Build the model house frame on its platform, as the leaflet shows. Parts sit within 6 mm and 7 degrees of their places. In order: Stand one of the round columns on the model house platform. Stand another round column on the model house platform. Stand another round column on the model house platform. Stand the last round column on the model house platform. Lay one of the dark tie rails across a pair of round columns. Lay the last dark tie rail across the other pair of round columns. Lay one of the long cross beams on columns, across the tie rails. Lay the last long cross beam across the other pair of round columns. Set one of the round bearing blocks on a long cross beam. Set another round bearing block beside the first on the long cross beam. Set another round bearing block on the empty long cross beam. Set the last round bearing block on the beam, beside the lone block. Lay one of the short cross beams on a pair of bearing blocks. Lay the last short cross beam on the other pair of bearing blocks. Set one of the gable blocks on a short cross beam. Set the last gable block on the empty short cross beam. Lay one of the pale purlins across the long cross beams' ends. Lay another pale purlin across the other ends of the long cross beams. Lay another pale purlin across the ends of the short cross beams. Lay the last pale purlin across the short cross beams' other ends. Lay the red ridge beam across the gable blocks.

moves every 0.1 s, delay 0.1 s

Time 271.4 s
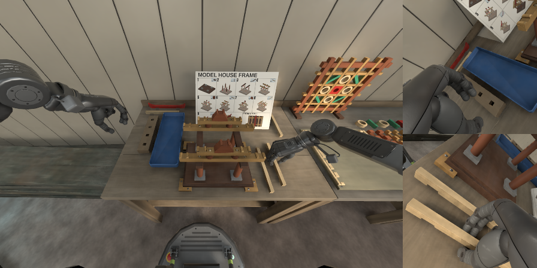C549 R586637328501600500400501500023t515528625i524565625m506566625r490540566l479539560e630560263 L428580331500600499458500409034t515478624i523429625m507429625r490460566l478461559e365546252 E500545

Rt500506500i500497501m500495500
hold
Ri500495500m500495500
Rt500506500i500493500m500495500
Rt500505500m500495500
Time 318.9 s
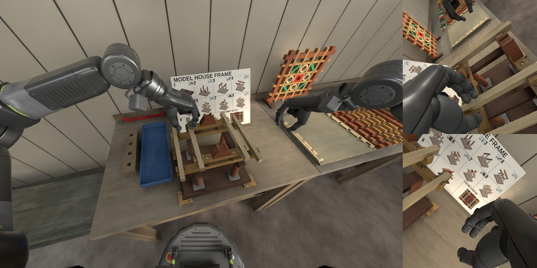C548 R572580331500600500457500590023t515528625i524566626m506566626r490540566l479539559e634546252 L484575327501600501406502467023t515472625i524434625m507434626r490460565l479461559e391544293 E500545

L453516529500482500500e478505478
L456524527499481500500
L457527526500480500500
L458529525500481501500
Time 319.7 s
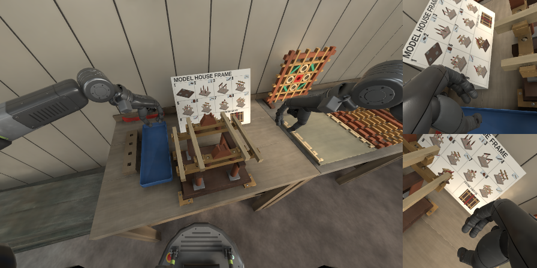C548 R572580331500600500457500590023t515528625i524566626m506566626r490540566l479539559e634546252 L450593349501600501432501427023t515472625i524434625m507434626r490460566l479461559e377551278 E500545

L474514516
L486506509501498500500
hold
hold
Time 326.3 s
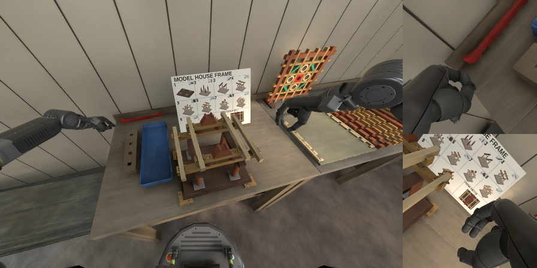C548 R572580331500600500457500590023t515528625i524566626m506566626r490540566l479539559e635546252 L376630367499600500499500400000t535418588i521394624m505470581r490460566l479461559e372562267 E500545

L501478501
L500480500m500499498
L501484499
L500490499m500499498
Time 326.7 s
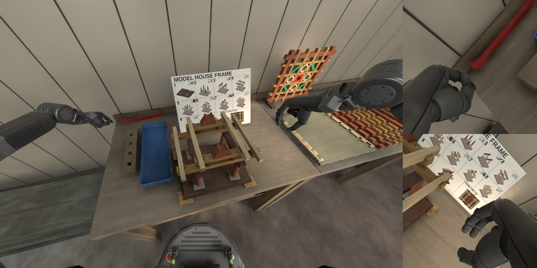C549 R572580331500600500457500590023t515528625i524566626m506566626r490540566l479539559e635546252 L376623367499600500499500400000t535418588i521394624m506469579r490460566l479461559e371560267 E500545

hold
Lm500499498
hold
Lm500499498
hold
L501499500500499499500m500499498
L501500503501498497500
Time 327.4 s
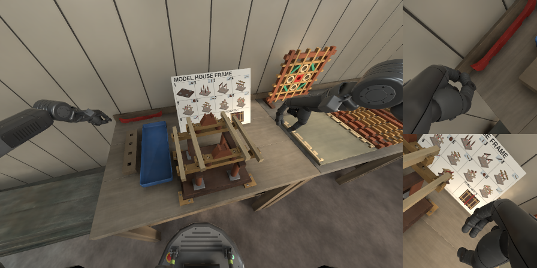C549 R572580331500600500457500590023t515528625i524566626m506566626r490540566l479539559e635546252 L376621367499600500499500400000t535418588i521394624m506467575r490460566l479461559e371559266 E500545

L500502506501496495500
L500504509501495493500m500499499
L500505511501494491500m500499499
L501505512501493491500m500499499
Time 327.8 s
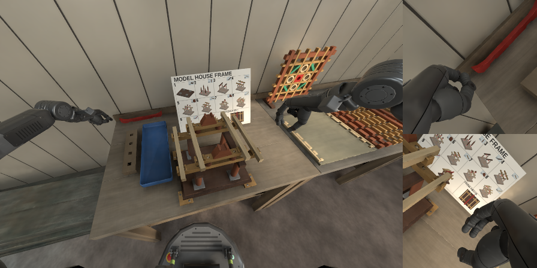C549 R572580331500600500457500590023t515528625i524566626m506566626r490540566l479539559e635546252 L377622370505600501503501400000t535418588i521394624m506467573r490460566l479461559e372560268 E500545

L501505512501493491500m500499498
L501504512501493490500
L500504512502493490500m500499498
L500505512502492490500m500499499
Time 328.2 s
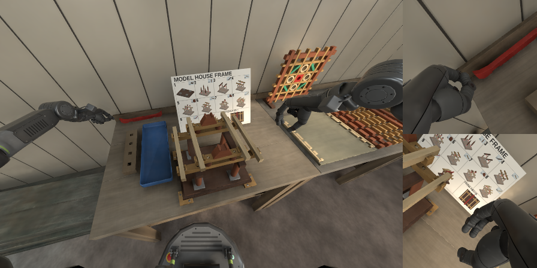C549 R572580331500600500457500590023t515528625i524566626m506566626r490540566l479539559e635546252 L377624374518598503513501401000t535418588i521393624m506465571r490460566l479461559e375563272 E500545

L500506511501492491500m500499499
L500508512501494492500m500499499
L500512511501495493500m500499499
L500515507m500499499
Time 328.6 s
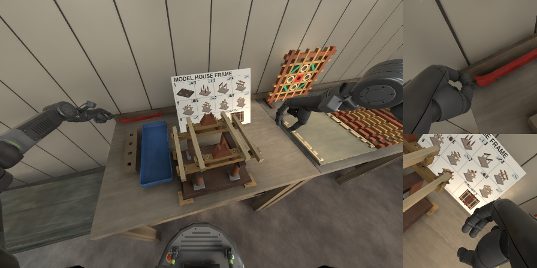C549 R572580331500600500457500590023t515528625i524566626m506566626r490540566l479539559e635546252 L378627380530595507522500403000t535418588i521393624m506464570r490460566l479461559e378566276 E500545

L500516504e509507509
L500516502
L501514501t500500499
L505510500
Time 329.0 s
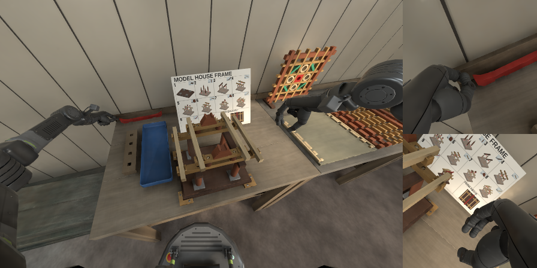C548 R572580331500600500457500590023t515528625i524566626m506566626r490540566l479539559e635546252 L378633382533594508525500403000t535418588i521393624m506463569r490460566l479461559e382570280 E500545

L508503500
L511499498t499499498
L511498494
L511498492
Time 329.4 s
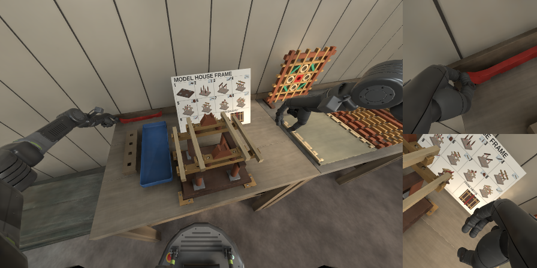C549 R572580331500600500457500590023t515528625i524566626m506566626r490540566l479539559e635546252 L380636382533594508525500403000t535418587i521393624m506463569r490460566l479461559e383571280 E500545

L511498491
L511498491
L512499491
L511499491
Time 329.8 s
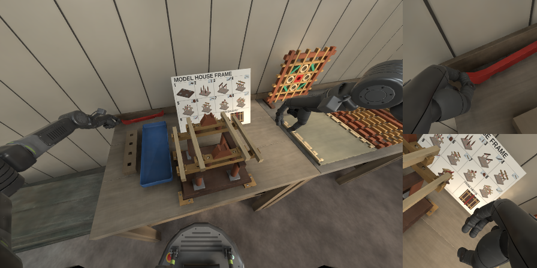C548 R572580331500600500457500590023t515528625i524566626m506566626r490540566l479539559e635546252 L385636380533594509525500403000t535418587i521393624m506463569r490460566l479461559e379570277 E500545

L511499491
L511498492
L512499491
L511499491
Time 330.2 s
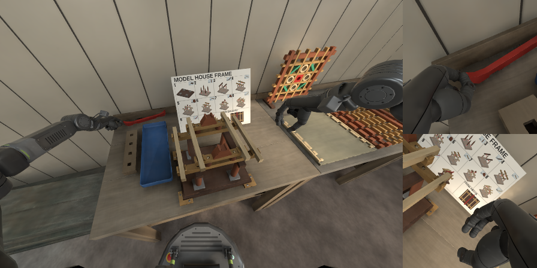C548 R572580331500600500457500590023t515528625i524566626m506566626r490540566l479539559e635546252 L389636376533594509525500403000t535418587i521393624m506463569r490460566l479461559e377568274 E500545

L511499491e495493495
L511498492
L511498492
L510499492
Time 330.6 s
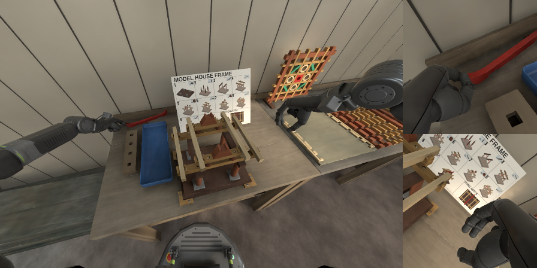C549 R572580331500600500457500590023t515528625i524566626m506566626r490540566l479539559e635546252 L393636373533594509525500403000t535418587i521393624m506463569r490460566l479461559e375566271 E500545

L509498494
L503493497
L499486500
L497479501
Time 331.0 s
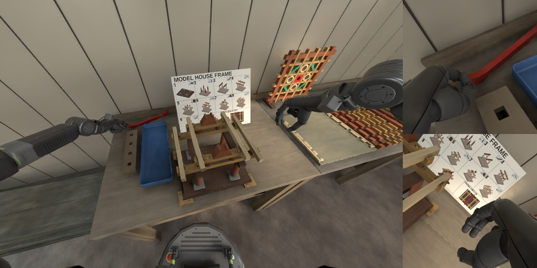C548 R572580331500600500457500590023t515528625i524566626m506566626r490540566l479539559e635546252 L396636371533594509525500403000t535418587i521392624m506463569r490460566l479461559e374565270 E500545

L498476500
L500477500
L500481500
L500489499
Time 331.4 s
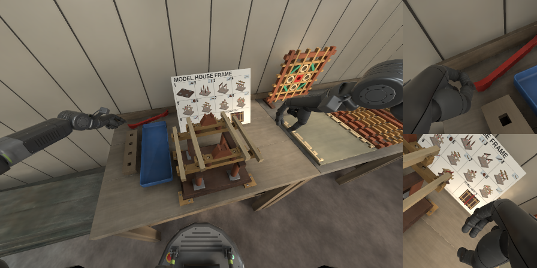C548 R572580331500600500457500590023t515528625i524566626m506566626r490540566l479539559e635546252 L395627372533594509525500403000t534418587i521392624m506463569r490460566l479461559e373562269 E500545

hold
hold
hold
L509497509499497502500t490537533i503507502m499495535
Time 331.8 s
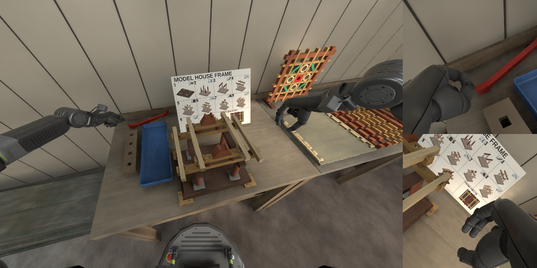C548 R572580331500600500457500590023t515528625i524566626m506566626r490540566l479539559e635546252 L395625371533594509525500403000t534418587i521392624m506463569r490460566l479461559e372562268 E500545

L518495519498494505500t480554538i503512502m501471557
L528491529496491509500i502513501
L531489533494488512500t488527509e530492544
L533488536494486514500t496514501i500508499e539490549
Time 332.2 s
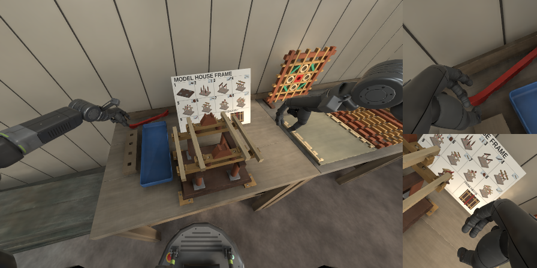C548 R572580331501600500457500590023t515528625i524566626m506566626r490540566l479539559e635546252 L402623379525597507533498406030t517467624i524407626m506438624r490460566l479461559e377561275 E500545

L531491535494486515500t499516500i500511500
L530501533495486514500t500511500i500512500
L527511529495488512500t500501500i500512500
L519519520497492508500t500490500i500512500
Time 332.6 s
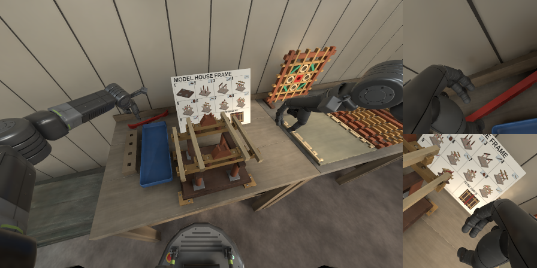C548 R572580331500600500457500590023t515528625i524566626m506566626r490540566l479539559e634546252 L413622393506600502551499414041t515482624i524419626m507434626r490460566l479461560e393559294 E500545

L509519510498496504500t500494500i500512500
L501513502500498502500t500495500i500505500
L500505499t500497500i500506500
Lt500496499i500501499m500502499r500500499
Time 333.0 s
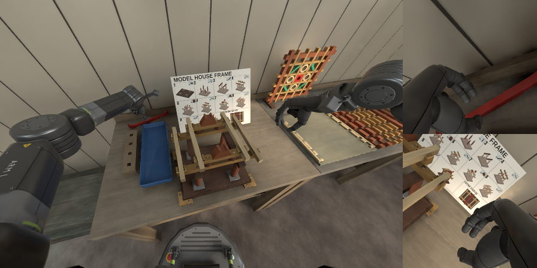C549 R572580331500600500457500590023t515528625i524566626m506566626r490540566l479539559e634546252 L417628397500600500556500417027t515474625i524431626m507434626r490460566l479461560e406562302 E500545

Lt500498500i500503500m500500499r500499500
Lr500499500
L499503499m500499500r500500501
L499509498500501500500
L499515498
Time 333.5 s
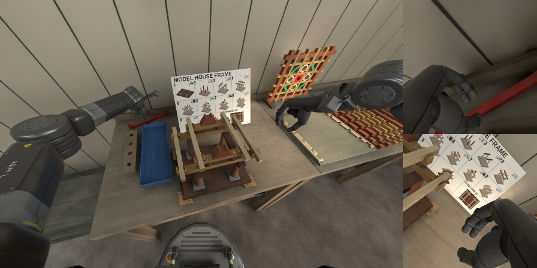C549 R572580331500600500457500590023t515528625i524566626m506566626r490540566l479539559e634546252 L417629397500600500556500417023t515472625i524434626m507434625r490459566l479461560e406563302 E500545

L500517498
L500516499r500500499
L499512499
L499506499500500500500
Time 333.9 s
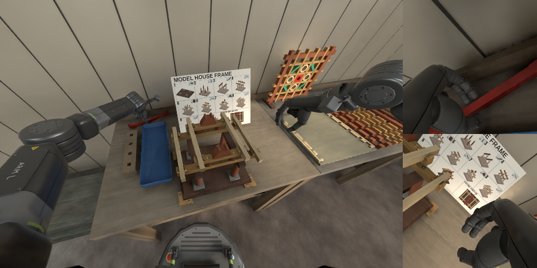C549 R572580331500600500457500590023t515528625i524566626m506566626r490540566l479539559e634546252 L417635396500600500555500416023t515472625i524434626m507434625r490460566l479461560e408566302 E500545

L500502499
hold
hold
hold
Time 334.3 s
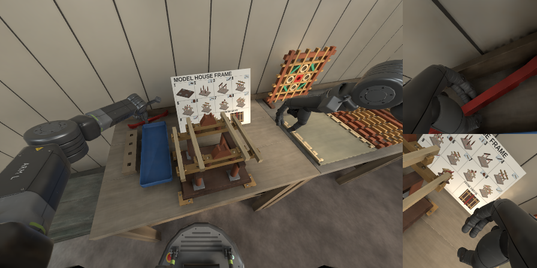C548 R572580331500600500457500590023t515528625i524566626m506566626r490540566l479539559e634546252 L417637397500600500555500416023t515472625i524434626m507434625r490460566l479461559e408567302 E500545

Lt500495500i500506500m500504501
hold
L499500499t500494500i500506500m500505500
Lt500494500i500506500m500506500
Lt500494500i500506500m500506500
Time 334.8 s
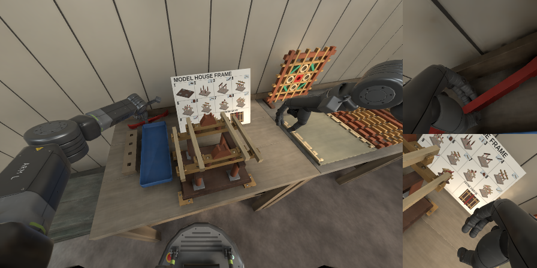C548 R572580331500600500457500590023t515528625i524566626m506566626r490540566l479539559e634546252 L417637397500600500555500416013t515468625i524440626m507439625r490460566l479461559e408567302 E500545

Lt500498499i500501499m500506499
Lt500494498i499504499m500502499
Lt501488496i499506498m499503498r500500498l500499498
Lt501482494i498508497m499505497r500500497l501500497
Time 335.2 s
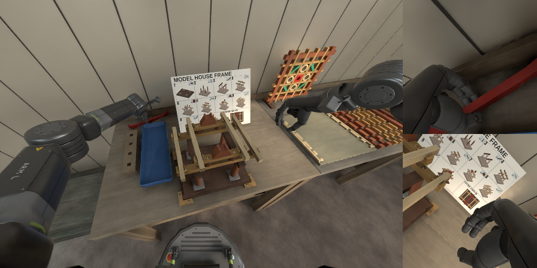C548 R572580331500600500457500590023t515528625i524566626m506566626r490540566l479539559e634546252 L417637397500600500555500416011t515468625i524442626m507442626r490460566l479461559e408567302 E500545

Lt502482494i498508497m499506497r500500497l501500497
L499495499r500500497l501500497
L499485499500501500500t502484495m500507497r500500497
L501470497500504500500i499509497r500500497l500500498e487482497
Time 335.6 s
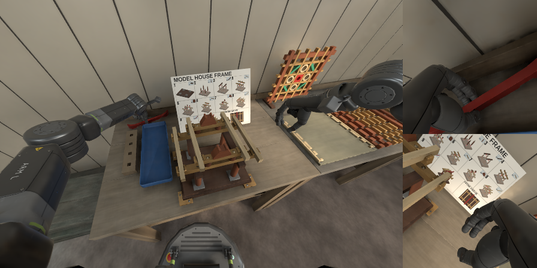C549 R572580331500600500457500590023t515528625i524566626m506566626r490540566l479539559e634546252 L417636396500600500555500416009t515466624i524442626m506442625r490460562l479461556e408567302 E500545

L504457491500508500500r500500497l500500498e477475492
L507449484500513500500e470472486
L511447478500517499500r500499497l500499498e468474482
L515448474500519499500e470475481
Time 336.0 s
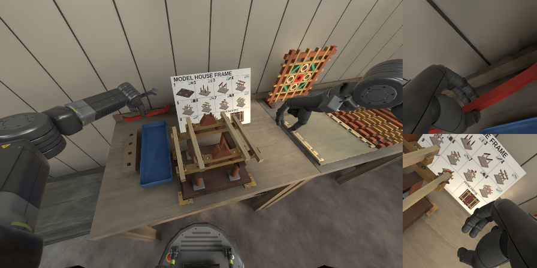C549 R572580331500600500457500590023t515528625i524566626m506566626r490540566l479539559e634546252 L419620392500600500544500410009t515466625i525443626m507442625r490460559l479461553e400559299 E500545

L518451471500521500500
L521454471499521500500
L523457471499521499500r500499499l500499499
L525460473499521499500
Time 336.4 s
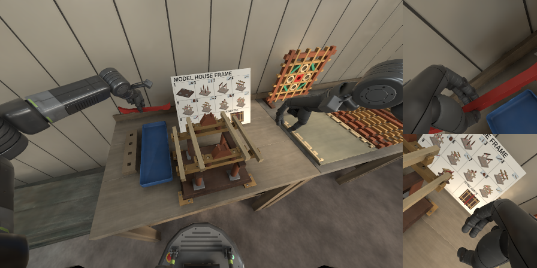C549 R572580331500600500457500590023t515528625i524566626m506566626r490540566l479539559e634546252 L426601382500600500518500402009t515466625i525443626m507442625r490459557l479460552e389550291 E500545

L527464473500522500500
L529466476500521500500t503484495r499498499l500499500
L531469477500521499500e497488496
L532470478499521499500e500486498
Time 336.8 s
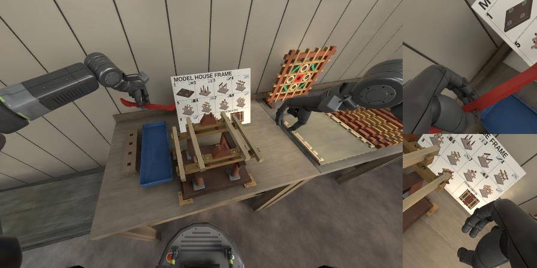C549 R572580331500600500457500590023t515528625i524566626m506566626r490540566l479539559e634546252 L437588372499600500489500401009t515466625i525443626m507442625r490458556l478458551e385545287 E500545

L533473478499521500500
L536473479500521500500
L536477480500521499500
L537477481500521499500
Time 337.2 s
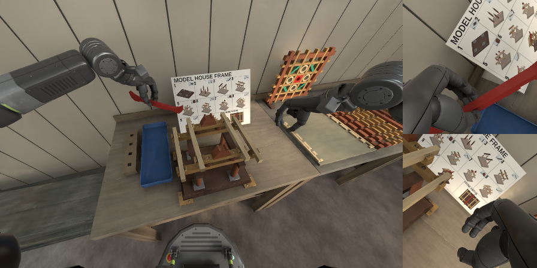C548 R572581331500600500457500590023t515528625i524566626m506566626r490540566l479539559e634546253 L450578364500600500462500408009t515466625i525443626m507442625r490457556l478458551e385542287 E500545

L538478481500521500500
L538480479500521500500
L539481476500521500500
L539483473500521499500e512492509
